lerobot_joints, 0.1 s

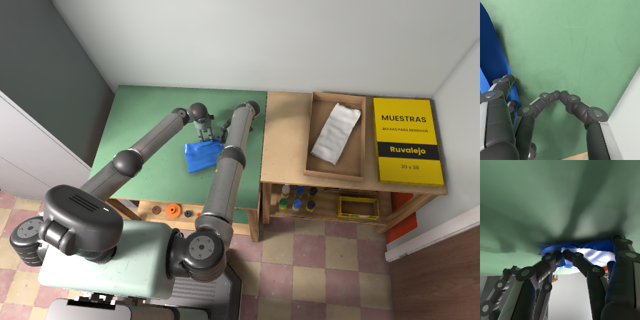R joints 76 8 -140 15 -28 81 -61, 663 -160 826, -25 59 -77, -92 -39 0, 0, tips 0 -5 146, 23 85 142, 0 11 148, -23 85 142. L joints 64 -20 -37 18 -25 -66 -106, 736 -74 841, 32 7 -94, 92 20 33, 0, tips 0 7 144, 23 -77 145, 0 -5 147, -23 -78 145. Torso joints 753. Base. Camera -48 -402 2150, 42 10 -90, 10 -99 -6
{"right_j1.pos": 75.9, "right_j2.pos": 7.7, "right_j3.pos": -140.2, "right_j4.pos": 15.2, "right_j5.pos": -28.2, "right_j6.pos": 81.4, "right_j7.pos": -60.7, "right_grip.pos": 0, "right_thumb_x.pos": 0.0, "right_thumb_y.pos": -5.1, "right_thumb_z.pos": 145.9, "right_index_x.pos": 23.0, "right_index_y.pos": 85.2, "right_index_z.pos": 141.6, "right_middle_x.pos": 0.0, "right_middle_y.pos": 10.9, "right_middle_z.pos": 148.4, "right_ring_x.pos": -23.0, "right_ring_y.pos": 85.0, "right_ring_z.pos": 141.6, "left_j1.pos": 64.5, "left_j2.pos": -20.1, "left_j3.pos": -36.9, "left_j4.pos": 18.0, "left_j5.pos": -25.4, "left_j6.pos": -65.8, "left_j7.pos": -106.2, "left_grip.pos": 0, "left_thumb_x.pos": 0.0, "left_thumb_y.pos": 7.4, "left_thumb_z.pos": 144.5, "left_index_x.pos": 23.0, "left_index_y.pos": -77.3, "left_index_z.pos": 144.9, "left_middle_x.pos": 0.0, "left_middle_y.pos": -5.4, "left_middle_z.pos": 146.5, "left_ring_x.pos": -23.0, "left_ring_y.pos": -78.3, "left_ring_z.pos": 144.9, "t1.pos": 752.9, "forward.pos": 0.0, "left.pos": 0.0, "turn_left.pos": 0.0}

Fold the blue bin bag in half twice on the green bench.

{"right_j1.pos": 76.1, "right_j2.pos": 7.9, "right_j3.pos": -140.2, "right_j4.pos": 15.7, "right_j5.pos": -27.7, "right_j6.pos": 81.2, "right_j7.pos": -60.2, "right_grip.pos": 9, "right_thumb_x.pos": 0.0, "right_thumb_y.pos": -17.1, "right_thumb_z.pos": 145.0, "right_index_x.pos": 23.0, "right_index_y.pos": 98.2, "right_index_z.pos": 132.6, "right_middle_x.pos": 0.0, "right_middle_y.pos": 15.9, "right_middle_z.pos": 146.4, "right_ring_x.pos": -23.0, "right_ring_y.pos": 98.0, "right_ring_z.pos": 132.6, "left_j1.pos": 64.5, "left_j2.pos": -20.2, "left_j3.pos": -37.0, "left_j4.pos": 18.0, "left_j5.pos": -25.3, "left_j6.pos": -65.7, "left_j7.pos": -106.2, "left_grip.pos": 0, "left_thumb_x.pos": 0.0, "left_thumb_y.pos": 1.8, "left_thumb_z.pos": 141.9, "left_index_x.pos": 23.0, "left_index_y.pos": -78.3, "left_index_z.pos": 144.6, "left_middle_x.pos": 0.0, "left_middle_y.pos": 5.1, "left_middle_z.pos": 141.4, "left_ring_x.pos": -23.0, "left_ring_y.pos": -77.8, "left_ring_z.pos": 145.2, "t1.pos": 753.0, "forward.pos": 0.1, "left.pos": 0.0, "turn_left.pos": 0.0}
